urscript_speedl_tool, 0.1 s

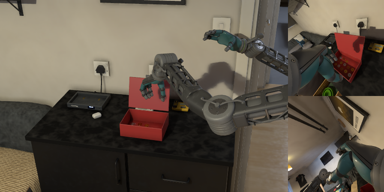R 297 514 1480, -63 -4 -77, -68 -45 58, 93, tips 15 -7 124, 21 100 126, 4 101 125, -12 101 122. L 33 722 1390, 15 99 8, 71 -5 -70, 54, tips 15 -12 124, 21 -81 125, 4 -81 125, -12 -82 122. Base. Camera 948, -1 46 89, 100 3 0

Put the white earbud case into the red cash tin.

speedl(in_tool([0.000, 0.000, 0.000, 0.00, 0.00, 0.00]), a=5) # right
rq_move(11) # right
set_thumb([0.000, 0.000, 0.000]) # right
set_index([0.000, 0.000, 0.000]) # right
set_middle([0.000, 0.000, 0.000]) # right
set_ring([0.000, 0.000, 0.000]) # right
speedl(in_tool([0.000, 0.000, 0.000, 0.00, 0.00, 0.00]), a=5) # left
rq_move(111) # left
set_thumb([0.000, 0.000, 0.000]) # left
set_index([0.000, 0.000, 0.000]) # left
set_middle([0.000, 0.000, 0.000]) # left
set_ring([0.000, 0.000, 0.000]) # left
set_base([0.197, 0.040, -0.12])
